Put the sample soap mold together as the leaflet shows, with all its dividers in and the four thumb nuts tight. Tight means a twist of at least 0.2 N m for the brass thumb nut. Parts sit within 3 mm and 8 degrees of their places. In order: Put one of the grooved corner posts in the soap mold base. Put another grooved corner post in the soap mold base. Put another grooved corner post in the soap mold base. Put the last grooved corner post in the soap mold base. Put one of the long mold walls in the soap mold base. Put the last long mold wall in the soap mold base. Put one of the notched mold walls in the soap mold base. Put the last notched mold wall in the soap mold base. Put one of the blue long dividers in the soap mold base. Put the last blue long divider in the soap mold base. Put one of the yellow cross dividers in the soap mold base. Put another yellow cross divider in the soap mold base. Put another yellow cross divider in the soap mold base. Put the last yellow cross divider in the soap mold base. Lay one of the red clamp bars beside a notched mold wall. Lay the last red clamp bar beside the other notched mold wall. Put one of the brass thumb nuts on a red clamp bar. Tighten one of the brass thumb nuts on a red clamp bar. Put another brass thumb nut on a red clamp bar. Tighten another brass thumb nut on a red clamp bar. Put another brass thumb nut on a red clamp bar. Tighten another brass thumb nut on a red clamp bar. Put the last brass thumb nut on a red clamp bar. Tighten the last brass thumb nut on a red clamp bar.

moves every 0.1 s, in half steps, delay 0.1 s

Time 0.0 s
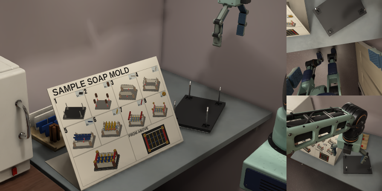C526 R572611588500600501564499577138e600521507

hold
B504499499
B515497496
B529494492
B542492488
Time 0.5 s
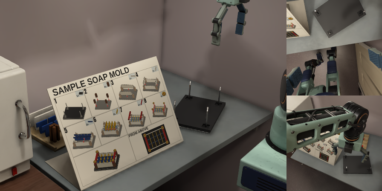C526 R570611592500600501564499577138e599521509

B551490485
B556489483
B557488483
B555489484
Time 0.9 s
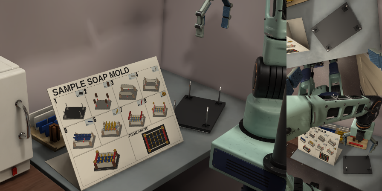C526 R561611612500600501568499574138e586521527

B548490486
B538492489
B525495492
B512498496
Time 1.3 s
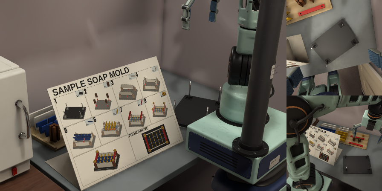C526 R553612630500600500571500571138e574521545

hold
hold
hold
hold
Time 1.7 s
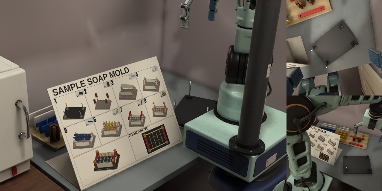C526 R553611631500600501571499571138e573521547

hold
hold
R488528507500506500460
R469558519500514500460
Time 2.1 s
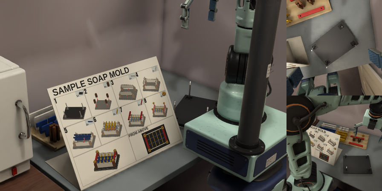C526 R552612631500600501571499570138e573521547

R442580535500526500460
R419588546500536500460
R403592556500542500460
R396594562502546501460
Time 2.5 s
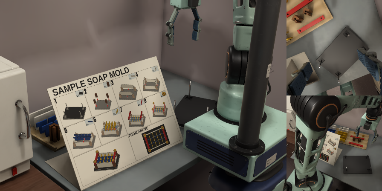C526 R538630639501600500585500553096e572526562

R394596561502548501460
R395594559502546501470
R402594558504544502500
R414592550504538502500
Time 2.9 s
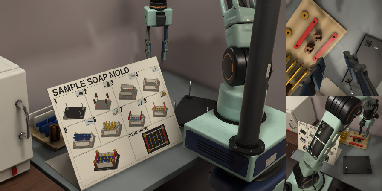C526 R515651652501600499598500520044e560540585

R439588536504528502500
R465580523504516502500e470552537
R486558511504508502500e487532523
R496534505e495516511
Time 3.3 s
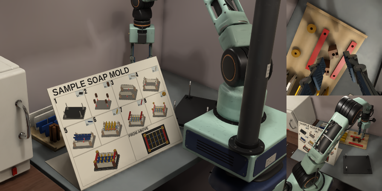C526 R503669659501600499600499502044e548555597

R500514500502500501500e500504504
R502504501
R502500501
hold
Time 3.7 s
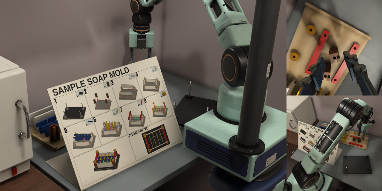C526 R503673659500600500600500502044e547557599

hold
hold
R500508500
R499520497500502500500
R499536497
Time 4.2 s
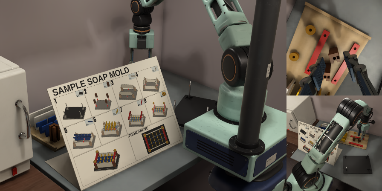C526 R503674659500600500600500501044e547557599

R501544498
R500538500
R500526500
R500512500
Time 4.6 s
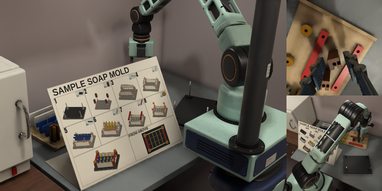C526 R503682659500600500600500501044e546561601

hold
hold
R500500500500500500469
hold
hold
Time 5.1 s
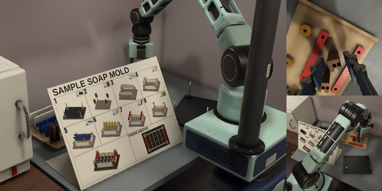C526 R503683659500600500600500501041e546562601

hold
hold
hold
hold
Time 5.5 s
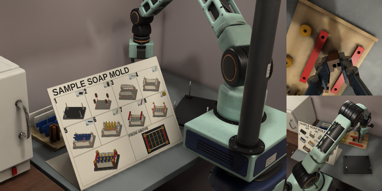C526 R503683659500600500600500501023e546562601

hold
R500484500
R500464500
R500438500
R500420500
